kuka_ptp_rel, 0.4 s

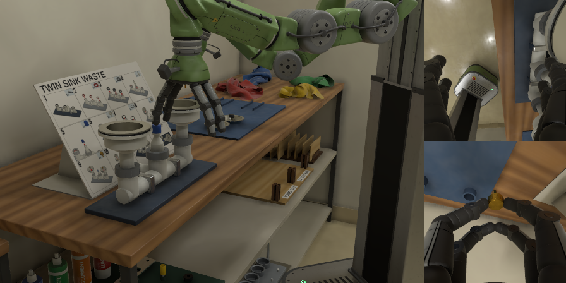R joints 21 -2 39 96 129 136 38, 534 -369 188, 40 -15 -90, 34 94 0, 17, tips 19 -15 146, 18 18 146, -18 6 143, -18 -8 143. L joints 7 50 22 37 126 141 -113, 679 268 207, 0 0 -100, 62 -78 0, 126, tips 18 74 147, 18 -74 147, -18 -74 147, -18 74 147. Torso joints 730. Base. Camera 938 1258 492, -29 -91 -31, -95 30 0

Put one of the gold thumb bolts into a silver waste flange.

R: PTP_REL {A1 -10.91, A2 1.77, A3 3.05, A4 -2.72, A5 -2.44, A6 4.42, A7 -4.33}
R: GRIP(2.0)
L: PTP_REL {A1 0.00, A2 -0.05, A3 0.06, A4 0.02, A5 -0.03, A6 0.04, A7 -0.03}
